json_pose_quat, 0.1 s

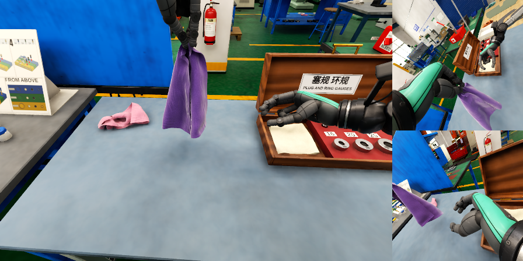R 496 -150 169, -9 89 -45, 100 10 -1, 34, tips 15 22 124, 24 71 126, 6 71 125, -10 40 66, -21 39 59. L 498 43 343, 15 -21 -97, -55 80 -26, 0, tips 14 -38 125, 24 -47 124, 2 -47 125, -10 -43 56, -22 -42 51. Base. Head 4 36. Camera 149 6 444, 72 6 -70, 7 -100 -1
{"right": {"position": [0.496, -0.150, 0.169], "rotation": [0.393, -0.573, -0.628, -0.351], "gripper": 0.034, "thumb": [0.015, 0.022, 0.124], "index": [0.024, 0.071, 0.126], "middle": [0.006, 0.071, 0.125], "ring": [-0.010, 0.040, 0.066], "little": [-0.021, 0.039, 0.059]}, "left": {"position": [0.498, 0.043, 0.343], "rotation": [0.039, -0.295, 0.947, -0.123], "gripper": 0.000, "thumb": [0.014, -0.038, 0.125], "index": [0.024, -0.047, 0.124], "middle": [0.002, -0.047, 0.125], "ring": [-0.010, -0.043, 0.056], "little": [-0.022, -0.042, 0.051]}, "base": [0.000, 0.000, 0.000], "head": [0.071, 0.628]}

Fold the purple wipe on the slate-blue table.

{"right": {"position": [0.499, -0.140, 0.167], "rotation": [0.403, -0.562, -0.632, -0.350]}, "left": {"position": [0.498, 0.043, 0.344], "rotation": [0.031, -0.236, 0.963, -0.125], "thumb": [0.017, -0.061, 0.117], "index": [0.020, -0.039, 0.121], "middle": [0.005, -0.038, 0.120], "little": [-0.021, -0.041, 0.051]}}
